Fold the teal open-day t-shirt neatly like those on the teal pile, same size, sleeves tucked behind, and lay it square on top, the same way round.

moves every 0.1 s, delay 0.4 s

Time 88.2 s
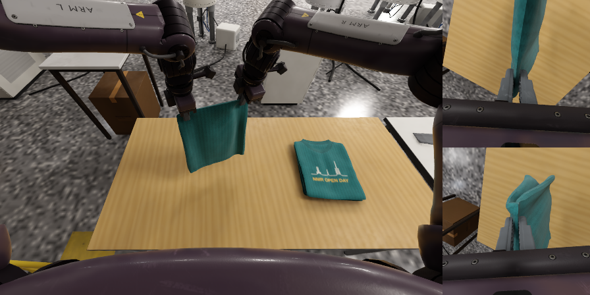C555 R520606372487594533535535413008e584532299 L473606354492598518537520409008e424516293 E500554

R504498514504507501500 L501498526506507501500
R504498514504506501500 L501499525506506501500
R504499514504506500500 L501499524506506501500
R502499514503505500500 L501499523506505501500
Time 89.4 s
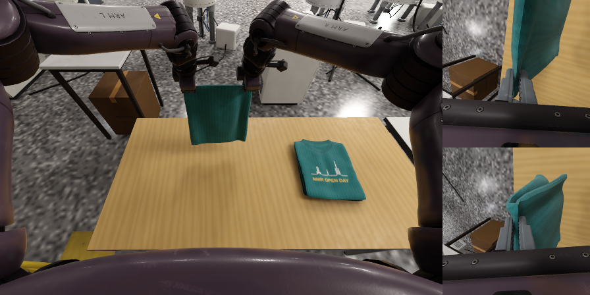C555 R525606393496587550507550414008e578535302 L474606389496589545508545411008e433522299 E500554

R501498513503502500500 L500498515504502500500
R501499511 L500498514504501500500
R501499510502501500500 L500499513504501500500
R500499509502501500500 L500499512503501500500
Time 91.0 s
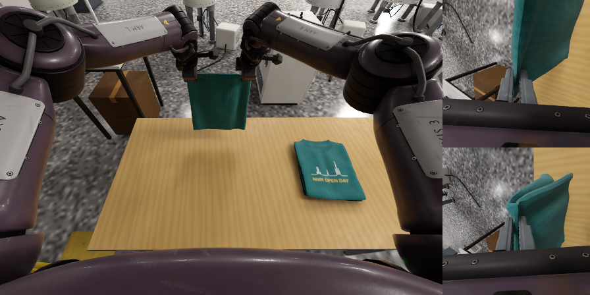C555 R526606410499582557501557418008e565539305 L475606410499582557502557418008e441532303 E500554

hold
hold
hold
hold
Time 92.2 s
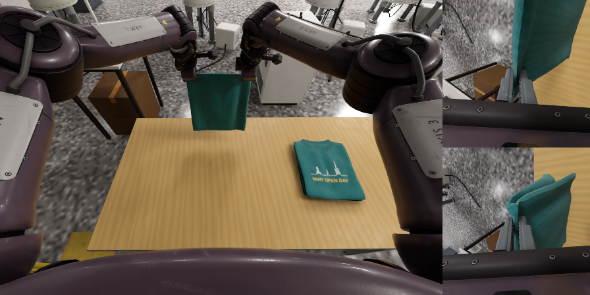C555 R525606410499582557501557418008e564539305 L473606409499582557502557418008e440532303 E500554

E412493
E444495
hold
hold
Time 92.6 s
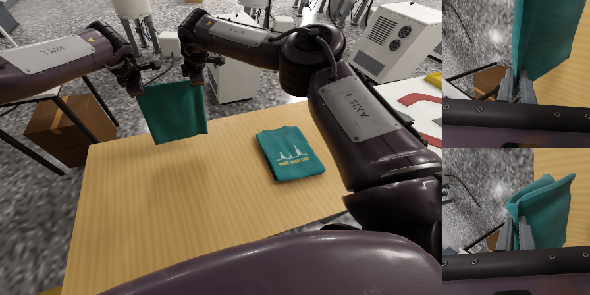C554 R463606407480582554528557423008e535540321 L415607389480582554529557424008e419533277 E480553

hold
hold
hold
hold
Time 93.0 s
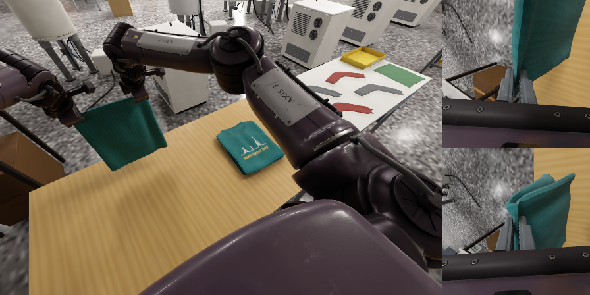C553 R420607391467582547546557433008e511540326 L378607362467582547547557433008e409533255 E466552

hold
B500497500
B500491500
B501483499
B501477499
B501471498
B501465498
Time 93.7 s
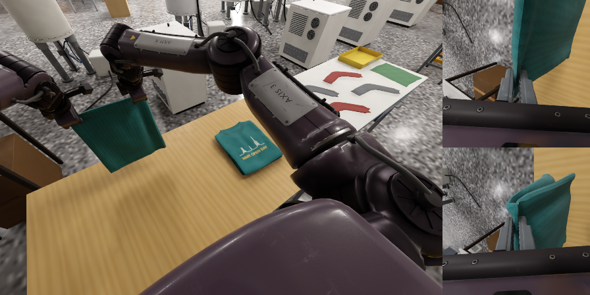C553 R420607391467582547547557433008e511540326 L377607361467582547548557433008e410533255 E466552

B502459498
B502454498
B502450498
B502447498
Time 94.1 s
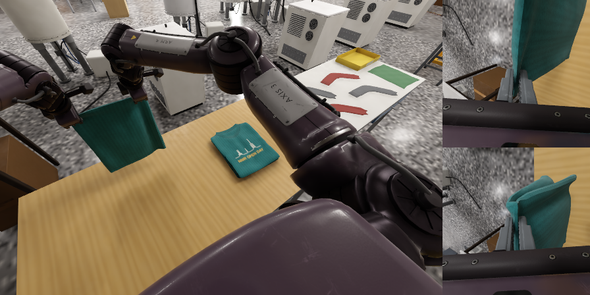C552 R420607391467582547547557433008e512540327 L378607362467582547548557433008e411533255 E466552

B502444497
B502441497
B502438497
B502437497
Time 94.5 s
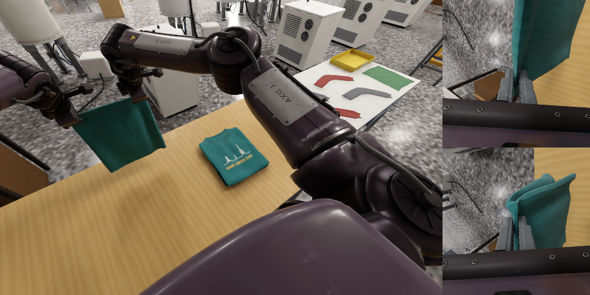C553 R420607391467582547547557433008e511540326 L377607361467582547548557433008e410533255 E466552

B502437497
B502438497
B502438497
B502440497
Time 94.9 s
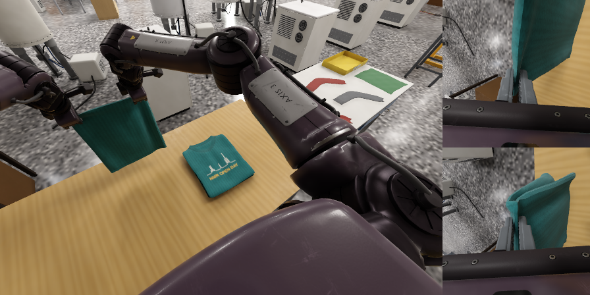C553 R420607391467582547547557433008e511540326 L377607361467582547548557433008e410533254 E466552

B503443498
B502446498
B502449497
B502453497
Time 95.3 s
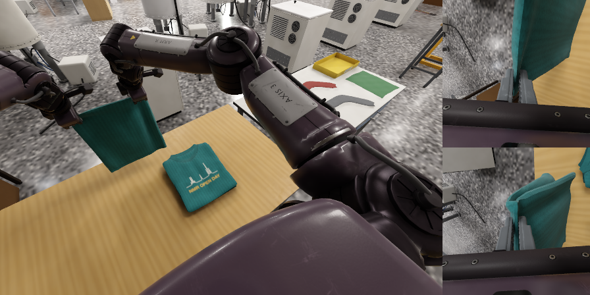C553 R419607391467582547547557433008e510540326 L377607361467582547548557433008e409533254 E466552

B502458498
B501463499
B501469499
B501475499
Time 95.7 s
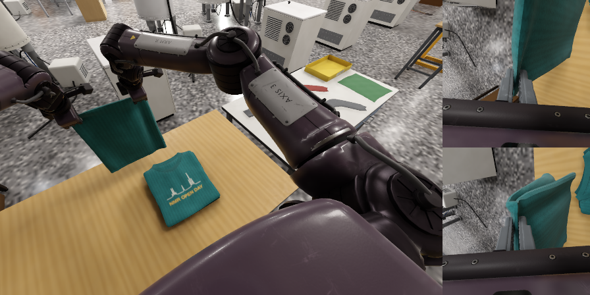C553 R419607391467582547547557433008e510540325 L377607361467582547548557433008e409533254 E466552

B501482499
B500488499
hold
L500499496
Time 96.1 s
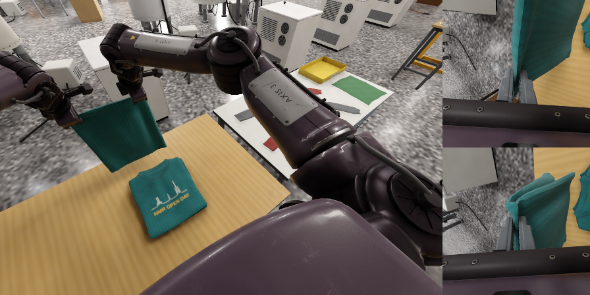C553 R419607390467582547547557433008e509540325 L377607361467582547547557433008e408533253 E466552

hold
hold
hold
hold
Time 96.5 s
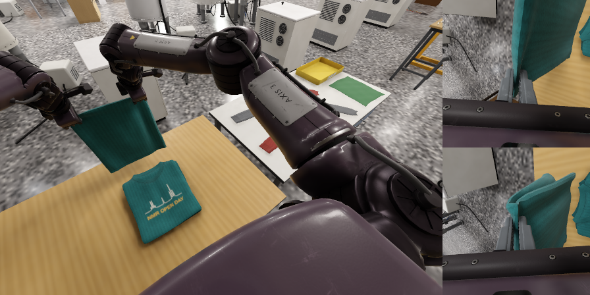C553 R419607390467582547547557433008e510540325 L376607361467582547547557433008e408533253 E466552

hold
hold
hold
hold
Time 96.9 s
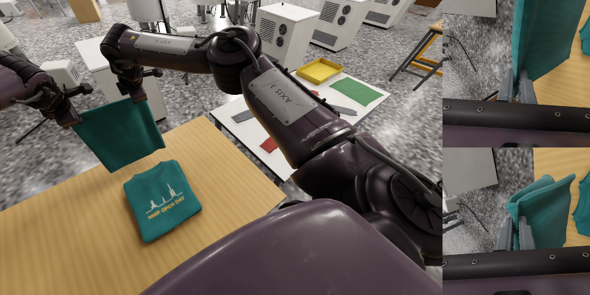C552 R420607391467582547547557433008e511540326 L377607361467582547548557433008e410533255 E466552

hold
hold
hold
L502499498
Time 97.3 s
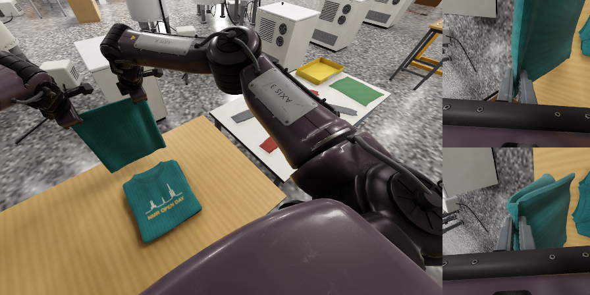C553 R419607391467582547547557433008e510540326 L377607361467582547548557433008e409533254 E466552

hold
E504501
E524502
E555504
E586507
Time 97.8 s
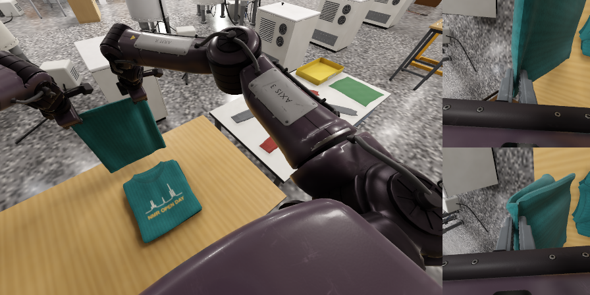C553 R419607391467582547547557433008e510540326 L377607361467582547548557433008e409533254 E466552

E604509
E603509
E582507
E549504
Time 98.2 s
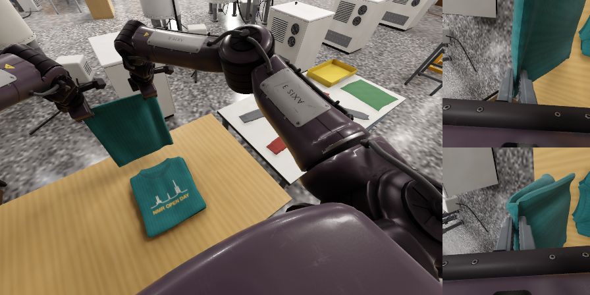C553 R435607398471582550540557429008e519540325 L390607372471582550541557429008e412533263 E471552

hold
hold
hold
hold
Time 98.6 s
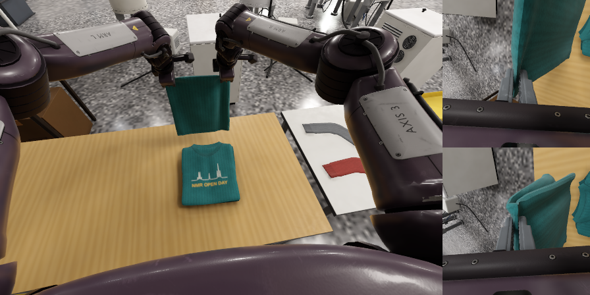C555 R512606411495582557507557418008e558539309 L460606406495582557508557419008e435532298 E495554

hold
hold
R502502499501500500500 L502502500501501500500
R504505500502501500500 L504505503
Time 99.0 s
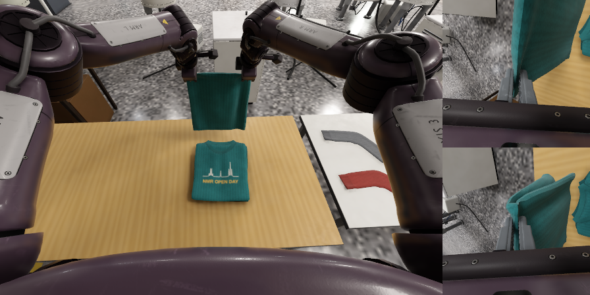C556 R526606410499582557501557418008e565539305 L474606409499582557502557418008e441532303 E500554

R504507502 L503507503502501500500
R502508503502500500500 L501508503
R500509501502500500500 L499508502502500501500
R500510500502500500500 L499509501503500500500
R500510501502500500500 L500510500503500500500
R500511500503500500500 L499511500502500500500
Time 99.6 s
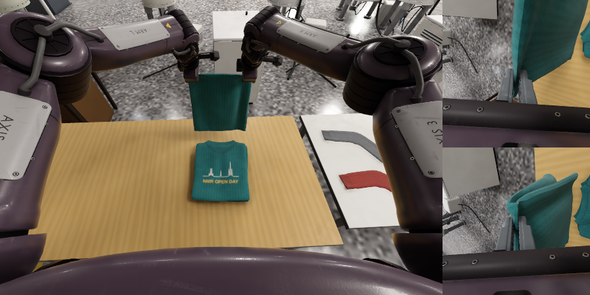C556 R527608411500581559500559419008e565541305 L476608411500581559501559419008e442534304 E500554

R500512499 L500513500502500500500e503518502
R501513499502500500500 L500514499502500500500e502520503
R500515497502500500500 L499515497502500500500e501518503
R500516495502500500500 L499515495502500500500e499517502
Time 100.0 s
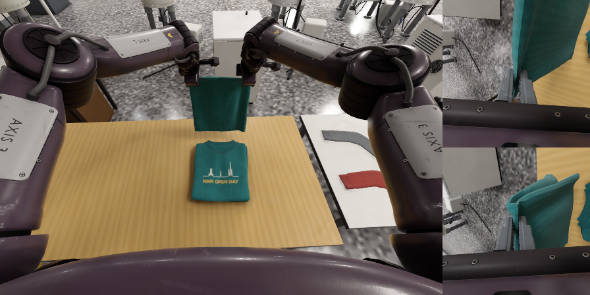C556 R527613413499579561500561421008e565544305 L476613413500579561500561421008e442537304 E500554

R500516492 L500516492
R500516489501500500500 L500516489501500500500
R501513486 L500512486
R500509484 L500509484
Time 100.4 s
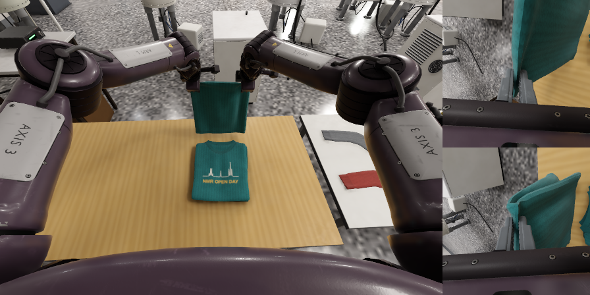C556 R527620413500578563500563422008e565547306 L476619413500578563500563422008e441543305 E500554

R500507480 L500507481
R500506478 L500507478
R501506477 L499507477
R500507478e508500499 L499507477
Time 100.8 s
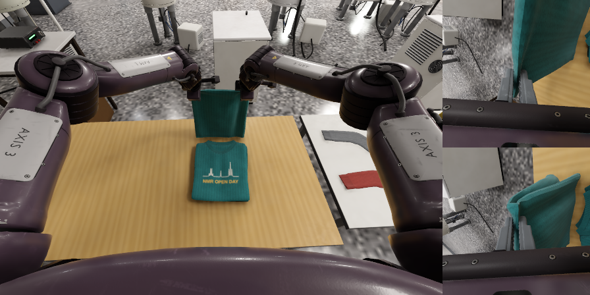C556 R527627410500577564501564423008e569550305 L476626410500577564500564423008e437546305 E500554

R500509479e506501499 L500508478
R500510479e506503499 L500510479
R500511479 L499511480
R500510480 L500510480
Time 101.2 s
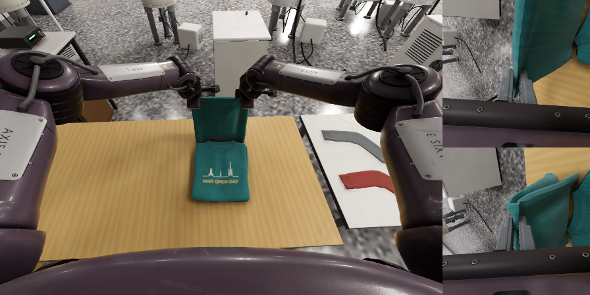C556 R527630401500577564501564423008e576550304 L476630401500577564500564423008e431545304 E500554

R501511480 L500511479e497503500
R500511480 L500511480e498503500
R500511480 L501510481e497505499
R500511481 L500512481e497505498
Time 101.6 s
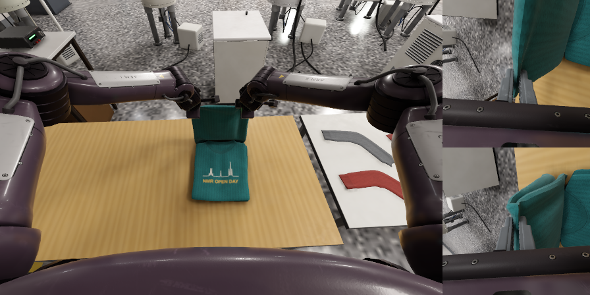C555 R527634393500577564500564423008e581550303 L476634393500577564500564423008e426545303 E500554

R500510483 L500511482
R500511483 L500511482
R500511482 L500511483
R500510483 L500510484
